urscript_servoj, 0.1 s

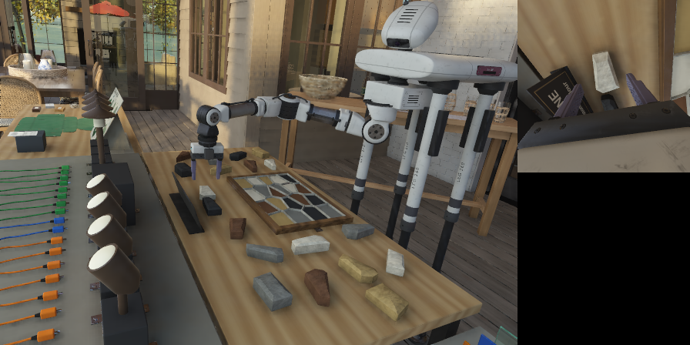R joints 39 99 -100 58 102 -86 115, 895 -116 78, 1 -1 -100, -99 11 -1, 78. Torso joints 585. Base. Camera 1273 1069 564, -42 -84 -35, -90 42 8
servoj([0.6748, 1.7273, -1.7421, 1.0143, 1.7862, -1.5018, 2.0008])
rq_move(74)
set_torso([0.585])
set_base([0.000, 0.000, 0.0000])

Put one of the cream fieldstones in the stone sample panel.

servoj([0.6761, 1.7187, -1.7452, 1.0163, 1.7808, -1.4941, 2.0019])
set_base([0.000, 0.000, 0.0001])
